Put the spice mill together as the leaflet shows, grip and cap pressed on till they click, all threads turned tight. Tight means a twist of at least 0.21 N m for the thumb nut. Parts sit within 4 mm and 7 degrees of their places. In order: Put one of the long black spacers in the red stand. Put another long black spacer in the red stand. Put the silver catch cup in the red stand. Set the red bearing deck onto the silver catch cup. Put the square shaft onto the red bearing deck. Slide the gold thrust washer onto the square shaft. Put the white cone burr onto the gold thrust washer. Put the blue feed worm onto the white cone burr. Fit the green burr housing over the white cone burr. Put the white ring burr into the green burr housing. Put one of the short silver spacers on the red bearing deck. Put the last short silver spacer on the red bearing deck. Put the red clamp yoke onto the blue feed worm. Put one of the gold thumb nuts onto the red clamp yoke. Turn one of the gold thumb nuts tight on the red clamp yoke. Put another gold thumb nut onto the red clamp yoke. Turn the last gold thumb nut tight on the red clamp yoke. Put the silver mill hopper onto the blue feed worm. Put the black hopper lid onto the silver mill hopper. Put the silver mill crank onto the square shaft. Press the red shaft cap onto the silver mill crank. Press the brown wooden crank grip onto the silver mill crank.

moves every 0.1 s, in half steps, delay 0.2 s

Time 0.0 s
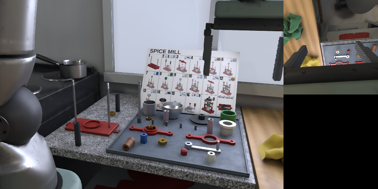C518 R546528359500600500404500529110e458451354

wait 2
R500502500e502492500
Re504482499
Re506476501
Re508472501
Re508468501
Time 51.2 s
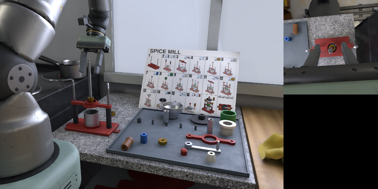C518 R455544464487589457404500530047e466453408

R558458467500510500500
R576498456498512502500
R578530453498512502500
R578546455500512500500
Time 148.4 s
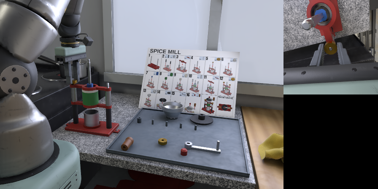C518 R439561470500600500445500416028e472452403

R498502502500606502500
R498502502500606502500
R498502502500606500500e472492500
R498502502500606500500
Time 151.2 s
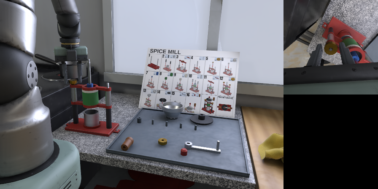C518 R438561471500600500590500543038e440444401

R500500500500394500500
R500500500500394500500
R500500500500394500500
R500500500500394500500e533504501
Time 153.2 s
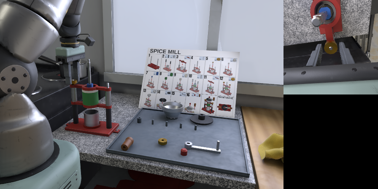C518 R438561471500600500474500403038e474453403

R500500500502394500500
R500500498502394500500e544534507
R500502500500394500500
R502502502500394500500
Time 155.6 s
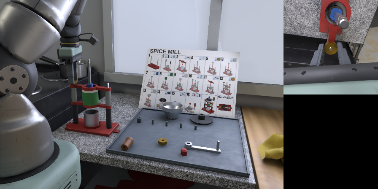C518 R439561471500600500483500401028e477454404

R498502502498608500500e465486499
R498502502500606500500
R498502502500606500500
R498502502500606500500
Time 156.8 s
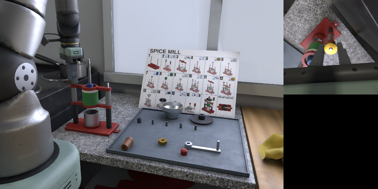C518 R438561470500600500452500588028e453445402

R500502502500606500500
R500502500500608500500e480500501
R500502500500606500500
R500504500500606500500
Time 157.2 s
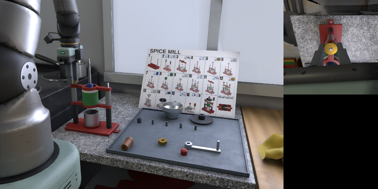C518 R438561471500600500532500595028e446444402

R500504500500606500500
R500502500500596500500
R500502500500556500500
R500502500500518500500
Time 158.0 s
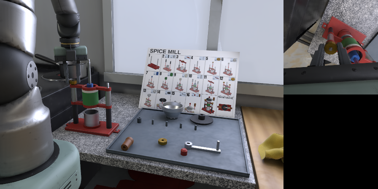C518 R438561471500600500596500527028e439444401

hold
hold
R500500500500490500500
R500500500500452500500
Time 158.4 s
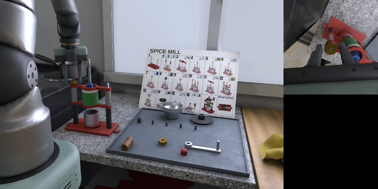C518 R438561471500600500596500527038e439444402

R500500500500418500500
R500500500500404500500
R500500500500402500500
R500500500500402500500e533502501
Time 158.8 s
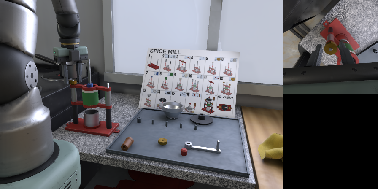C518 R438561471500600500576500565038e441444402

R500500500500402500500
R500500500500402500500
R498500500500402500500
R500500500500402500500
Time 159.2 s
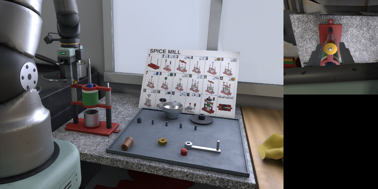C518 R438561471500600500500500600038e448445402

R502500500500402500500
R500500500500402500500
R500500500500402500500
R500500500500402500500e535508503
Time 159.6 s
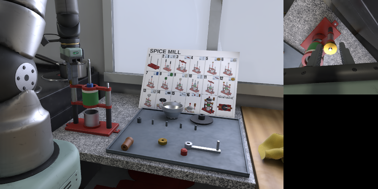C518 R438561471500600501438500579038e452445402

R500500500500402500500
R502500500500402500500
R500500500500402500500
R500502500500402500500
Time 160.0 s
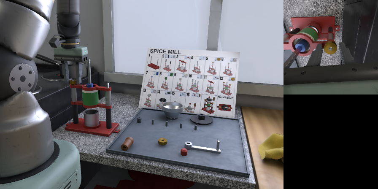C518 R438561471500600500401500514038e459447402

R500500500500402500500e537514504
R500500500500402500500
R500500500500402500500
R498500500500402500500
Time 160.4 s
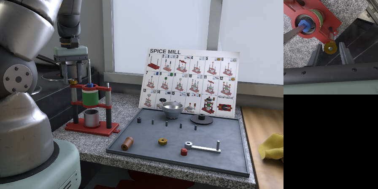C518 R438561471500600500419500442038e466449403

R500500500502412500500
R502500500502448500500
Re512508500
hold
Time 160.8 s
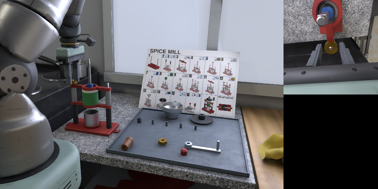C518 R438561471500600500474500404038e474453404

hold
R500500500500500500462
hold
hold
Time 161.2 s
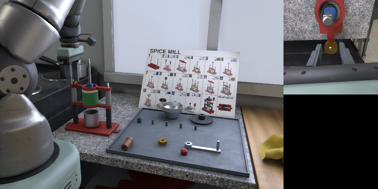C518 R438561471500600500476500403038e475454404

hold
R500500502500506500500
R500500502500530500500
R500502502500552500500
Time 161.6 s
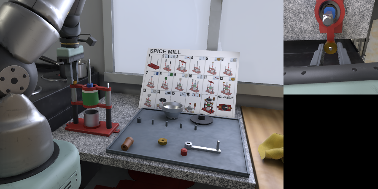C518 R438561471500600500476500403028e475454404

R500502500500560500500
R500502500498560500500
R500502500498560500500
R500502500500562500500
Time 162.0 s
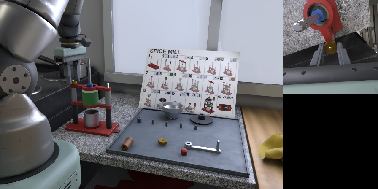C518 R438561471500600500442500419028e471451403

R500502500500562500500
R500502500500562500500
R500502500498562500500
R500502500498562500500
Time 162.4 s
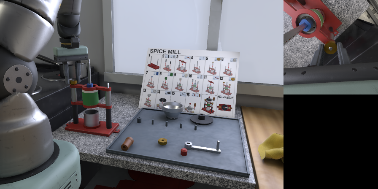C518 R438561471500600500412500452029e466449403

R500500500500562500500e486494498
R500500500500562500500
R498500500500562500500
R498500500500562500500
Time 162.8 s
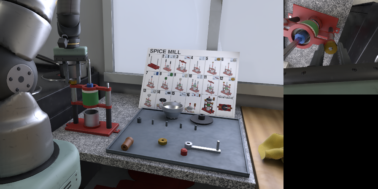C518 R438561471500600500400500498029e462448403

R498500498500562502500
R498500498500562502500
R498500500500560500500
R498500502500554500500
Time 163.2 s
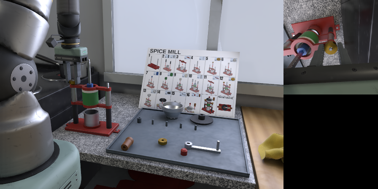C518 R439561471500600500410500543029e458446402

R498500502500534500500
R498500500500512500500
hold
hold
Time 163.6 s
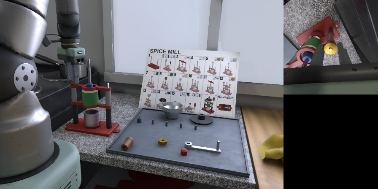C518 R439561471500600500427500568029e454446402

R498500500500500502512
hold
hold
hold
R500496500
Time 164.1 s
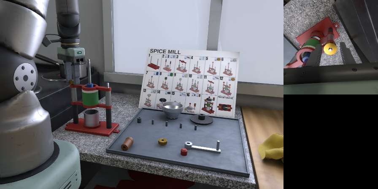C518 R438561471500600500427500569041e454446402

R500482500
R502462500
R502436500
R502416500
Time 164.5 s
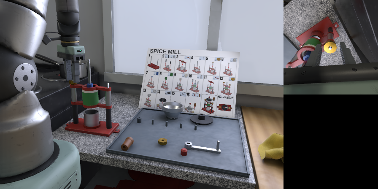C518 R438558471499600500428500569041e454445401

R508404497500498500500
R520406489500494500500
R543422479500488500500
R566446467500484498500
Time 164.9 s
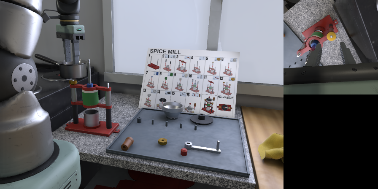C518 R440539470500600501427499568041e452440392

R581482461498480500500
R587512458498478500500
R587532460500478500500
R583542459500478498500e524500486
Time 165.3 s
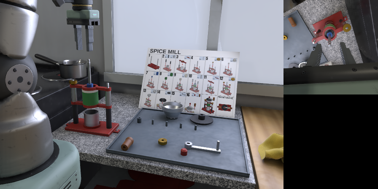C518 R455531463499600500418499557041e452436381

R583544459500480498500
R585544458500480500500
R583544459500478500500
R583544459500478500500
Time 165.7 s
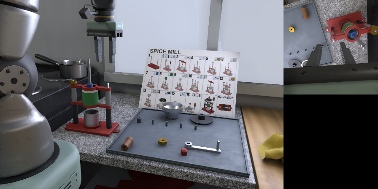C518 R474540453500600500410500543041e457435377

R583544459500480500500
R583544459500480498500
R581548461500478498500
R577552462500480500500
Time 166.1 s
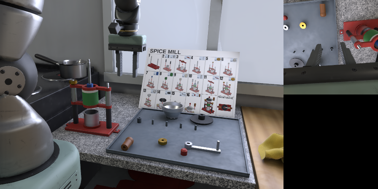C518 R492550444499600500404499528041e464437377

R573560464500482500500
R566568467500484498500
R556578473500486498500
R543586479502488500500e568540518
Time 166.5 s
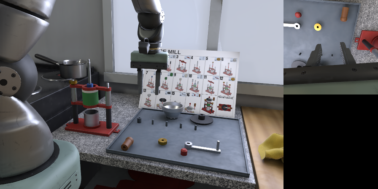C518 R509562436499600500401499513041e475441378

R532592485502492500500e565546524
R520590489e552548532
R510574496500498498500
R504552497
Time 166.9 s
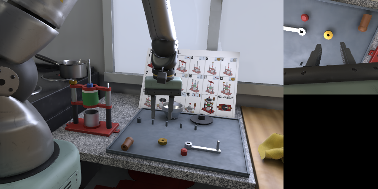C518 R518582431499600500400499505041e490450383

R502526500
hold
hold
hold
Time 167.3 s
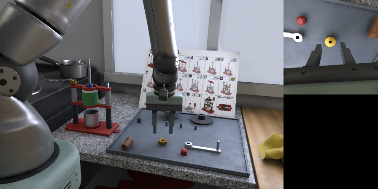C518 R519592431500600500400500504041e495457389

R500504500500502500505
R500508500500506500500
R500514500500514500500
R500520498500518500500
R500526500500520500500
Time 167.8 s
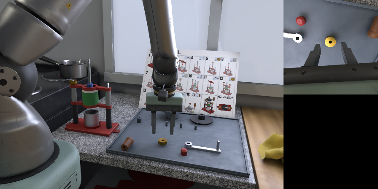C518 R519592431500600500400500506046e495457389

R500530500500520500500
R500530500500514500500
R500524500
R500512500
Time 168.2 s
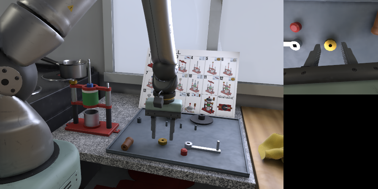C518 R519598431500600500402500521046e496460393

hold
hold
R500500500500500500460
R500500500500500500460
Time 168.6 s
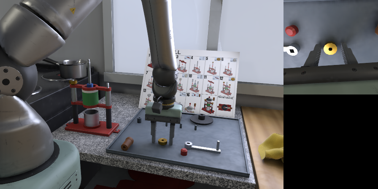C518 R519601431500600500403500523046e497462395

R500500500500500500469
hold
R500496500
R496482503500498500500
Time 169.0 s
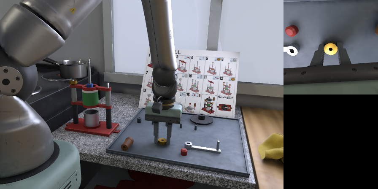C518 R519601431500600500403500523028e497462395

R491466506500494500500
R472454517500482500500
R454444528500472500500
R443438535500468500500
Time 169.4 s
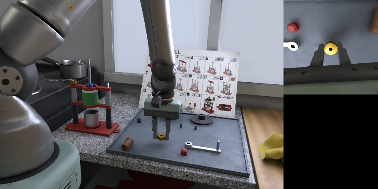C518 R517596432500600500402500519028e495460394

R441438536500466500500
R443440537500464500500
R443440537500466500500
R443438535498466502500
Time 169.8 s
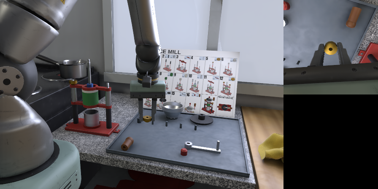C518 R505582440501600500400501494028e486451391

R441438536498466502500
R441438538500466500500
R441440538500466500500
R443440535500466500500
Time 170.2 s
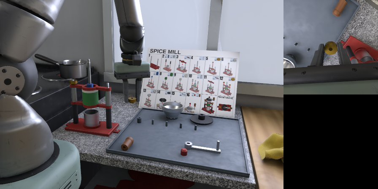C518 R492569448500600500405500468028e478446387

R443440535500466500500
R443442535500466502500
R447452535500468502500
R461486524500478500500e501504508
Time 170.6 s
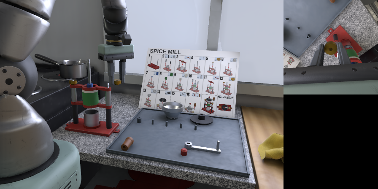C518 R479555456500600500417500444028e471442385

R478516514500488500500
R493518505500494502500
hold
hold
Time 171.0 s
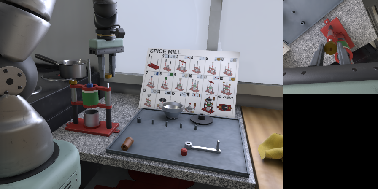C518 R472553460500600500426500432028e470442386

hold
R502510498
R502518498500500498500
R502516500
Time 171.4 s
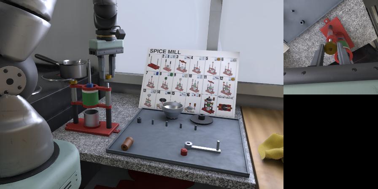C518 R472554460500600500427500432028e470442387

R500512500
R500514500
R500514500
R500514500
